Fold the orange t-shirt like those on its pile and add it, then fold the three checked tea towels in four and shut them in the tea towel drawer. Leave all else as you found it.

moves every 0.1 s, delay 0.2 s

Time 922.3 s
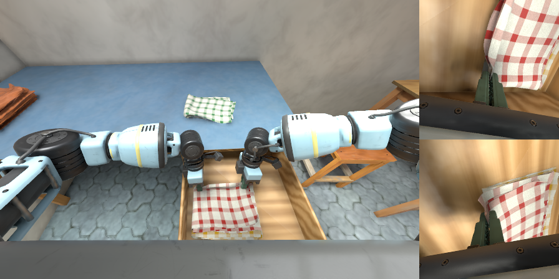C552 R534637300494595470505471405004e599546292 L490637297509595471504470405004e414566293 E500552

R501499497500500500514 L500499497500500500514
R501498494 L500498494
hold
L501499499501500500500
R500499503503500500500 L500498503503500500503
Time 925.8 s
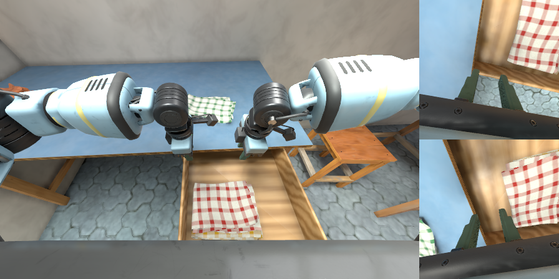C552 R528599318493599513502513401036e601520288 L482599318506599510503510401037e404542294 E500552

R491496534505502500500 L491495542503502500500e504495502
R491498534505502501500 L493495543502502500500
R491499534504502501500 L493496543501502501500
R491499534503502500500 L494497542500502500500
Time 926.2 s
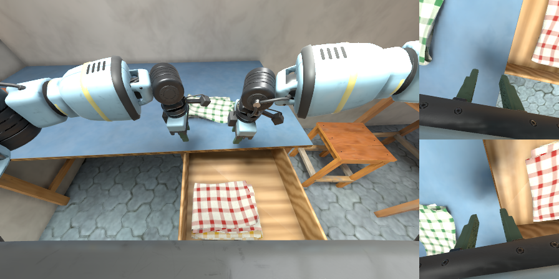C552 R524596333493598520500520402039e594519291 L478596336507599514500514401039e405540294 E500552

R492500533503502500500 L494498542500502500500
R492501533503502500500 L494499543
R492501533503502500500e477505508 L495499543501502500500
R492501529 L497499538
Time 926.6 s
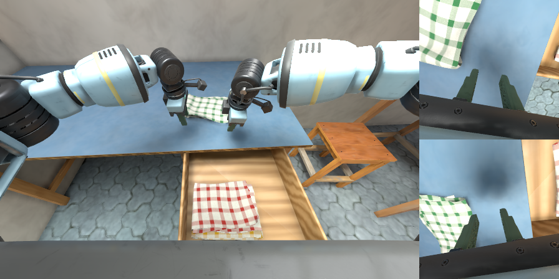C552 R520596347494597525497525403039e587522295 L475595354507599513496513401039e412540297 E500552

R494501522502501500500 L498499528501501500500
R497502512 L499501517
R499499505
hold
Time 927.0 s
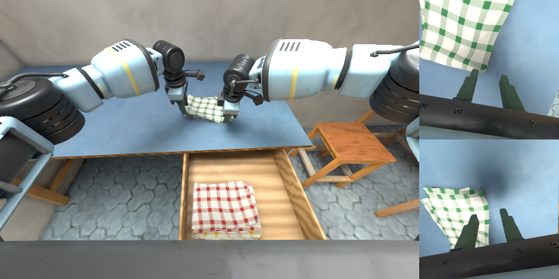C552 R517598358494596527495527404039e579526297 L474595368508599513495514401039e423541299 E500552

hold
L500500500
R501502502502500500500
R503505505504500500500
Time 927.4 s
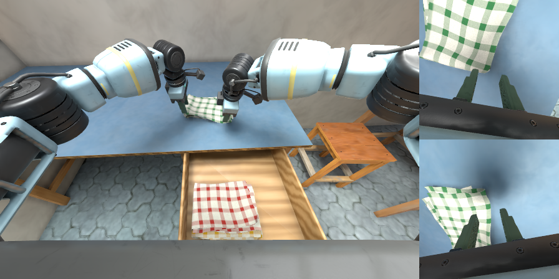C552 R517597359494596528495527404039e578526298 L474595369508599514495514401039e424541300 E500552

R505509507507501500500
R506513509510501500500
R505516508510500499500
R502517506509500499500
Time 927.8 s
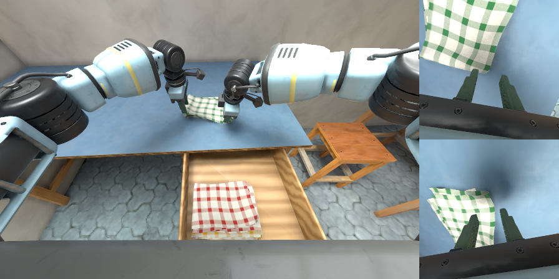C552 R519600361495593535494535406039e579526298 L474595369508599514495514401039e424541300 E500552

R500515504508500500500
R500511503505500500500
R501507503
R500503504501500500500
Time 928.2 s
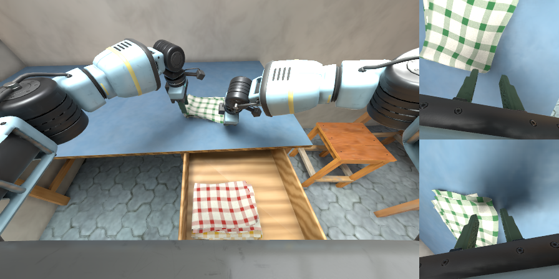C552 R520607364496588547495546412039e580529298 L474595369508599514495514401039e424541300 E500552

R500501505
R500500507
R501499509
R500499509
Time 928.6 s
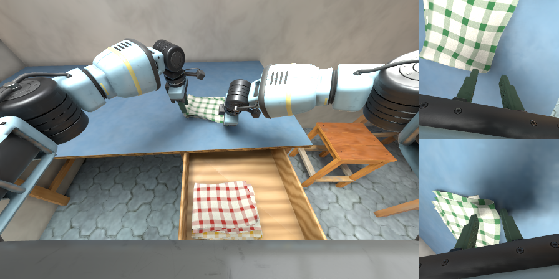C552 R520608366496588548495548412039e580530298 L474595369508599514495514401039e424541300 E500552

R500500509 L500501502
R501500509 L500503504499500501500
R501500508 L500505506497500501500
R501500506 L500508508497501500500
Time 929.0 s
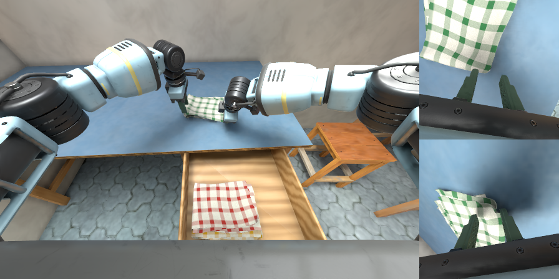C552 R520608370496588548495547412039e578532299 L474596370508599514495514401039e425541300 E500552

R500501504498500500500 L499510508497501500500
R500501502495500500500 L499510506496500500500
R500502501492500500500 L500510503
R500502501489500501500 L500511501499500501500
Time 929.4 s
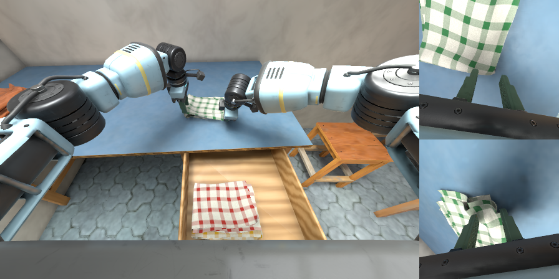C552 R520608372496589546495545411039e577533299 L473599373507599509494509401039e432543300 E500552

R500503501487500501497 L499511500499500501500
R500503500486500501496 L500512500
R500503500486500501507 L500512501
R500503500486500501500 L500513500
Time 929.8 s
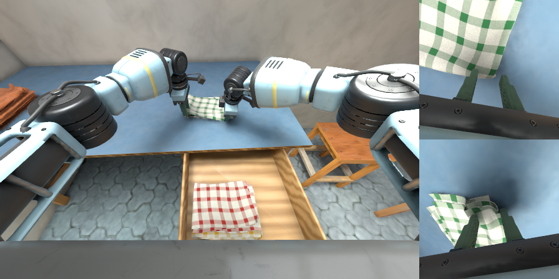C552 R520609372495595530494530405035e572536300 L473604374507600506494506400039e437545300 E500552

R500503501488500500500 L500511500
R500502500491500500500 L500509500
R500501500495500500500 L500505500
R501500500498500500500
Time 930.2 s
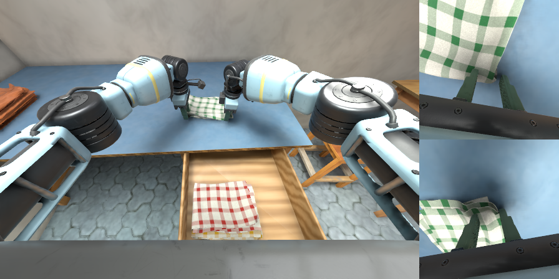C552 R520610373494599511494511401036e562542300 L473609374507600506494507400039e439548300 E500552

L500501500
R500500500
hold
hold
R500500500502500500500
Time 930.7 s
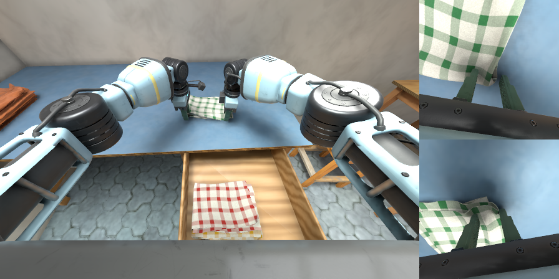C552 R520610372493599508494507400036e558544300 L473610374507600506494506400039e439549300 E500552

R500499499505500499503
R500497500509500499500
R500497500512500499504
R500497501514500500500e524483499
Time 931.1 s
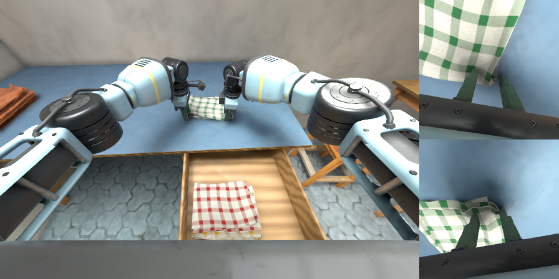C552 R520610372494599513494513401039e561542300 L473610374507600506494506400039e439549300 E500552

R500497502514500500500
R500498504511500500500
R500499507507500499500
R500499508
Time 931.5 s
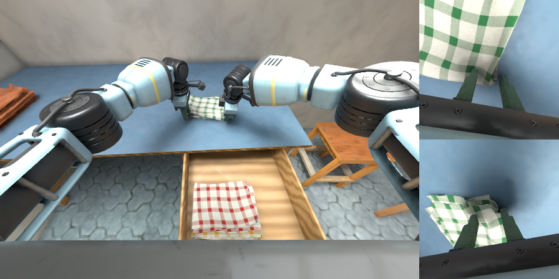C552 R520609373495595532494532405040e571536300 L473610374507600506494506400039e439549300 E500552

R500500507498500500496
R500502505493500501500
R500502502489500501497
R500503500487500501500
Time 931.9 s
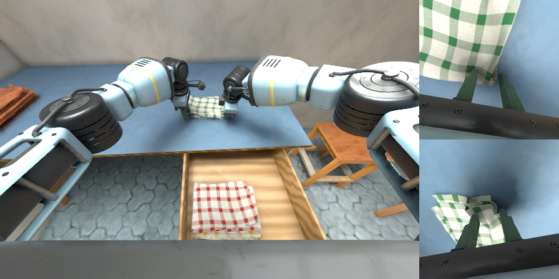C552 R520608376495594534494533406036e570536300 L473610374507600506494506400039e439549300 E500552

R500504499486500500500
R500504498488500500497
R499502498491500501500
R500501498495500501500
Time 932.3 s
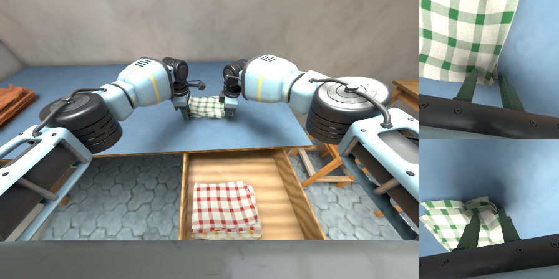C552 R520610376494599515494514401030e560542300 L473610374507600506494506400039e439549300 E500552

R500501499498500500500
R501501500
hold
hold
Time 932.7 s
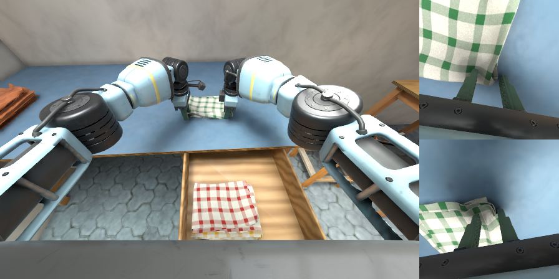C552 R520610375493599508494508400030e551545300 L473610374507600506494506400039e439549300 E500552

R500500501500500500508
R500500502501500501500 L500501500500500499500
R500501503502500503500 L500502500
R501502503502500503500 L500502500
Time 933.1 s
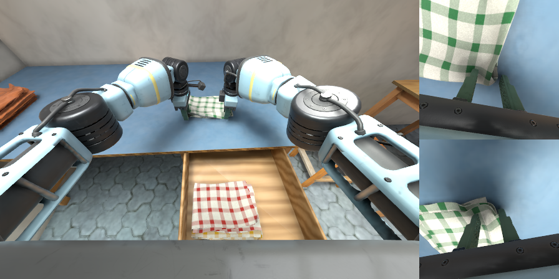C552 R520610375493599508494508400038e551545300 L473610374507600506494506400039e439549300 E500552

R501503501
R500503500 L500502500
R500504500
L500502500
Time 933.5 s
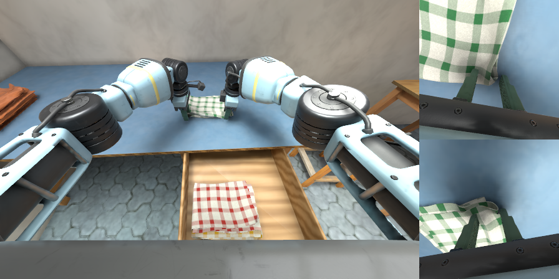C551 R520610376490599511494510401038e554545300 L473610374508600506494507400039e438549300 E500552

R500504500500500500494 L500502500500500500497
R500504501 L500502501
R500504503501500500493 L500503502500500500494
R500503504 L500503503
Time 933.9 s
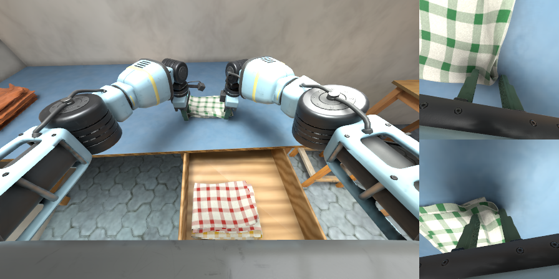C551 R520610376490599510494510401033e554545300 L473611374508599507494507400036e438549300 E500552

R500503504502500500495 L500502503501500500494
R500503504 L500502503
R500504503502500500496 L500503503501500500495
R500503503502500500500 L500502503501500500500
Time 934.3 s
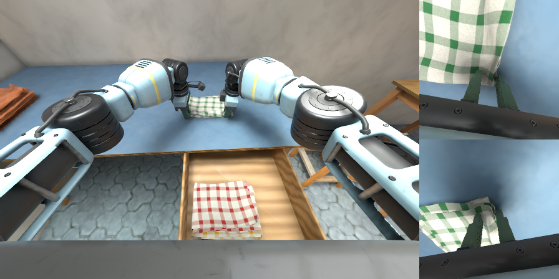C551 R520610377490599512494512401024e553546300 L473611375508599508494508401025e439549300 E500552

R501503503503500500494 L499503503502500500495
R501504504 L499503504502500500500
R501504503501500499495 L499503504502500500494
R500504503 L499503504502500500500
